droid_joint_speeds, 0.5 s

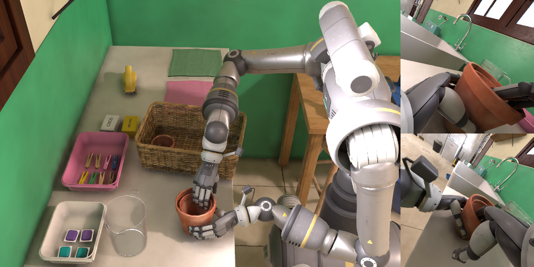R joints 88 24 -98 104 -116 38 -161, 502 106 68, -5 12 -99, 35 93 9, 61, tips 12 4 104, 16 82 104, 3 75 105, -10 75 102, -23 79 90. L joints -2 17 -22 118 -60 -44 152, 536 167 50, 90 -39 -21, -40 -92 -1, 81, tips 9 15 101, 20 -88 103, 6 -86 105, -9 -85 103, -23 -84 88. Torso joints 229. Camera 506 969 1077, 2 -76 -65, -100 -4 0

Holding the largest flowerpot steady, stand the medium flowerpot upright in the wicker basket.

[0.05, 0.05, 0.02, 0.08, 0.04, 0.04, 0.01, 0.44, 0.000, 0.000, 0.000, 0.000, -0.012, -0.004, 0.000, 0.000, 0.000, 0.000, 0.000, 0.000, -0.001, -0.006, 0.000, 0.00, 0.00, 0.00, 0.00, 0.00, 0.00, 0.00, 0.07, 0.000, 0.000, 0.000, 0.000, 0.000, 0.000, 0.000, 0.000, 0.000, -0.001, 0.003, 0.001, 0.000, 0.000, 0.000, 0.001]
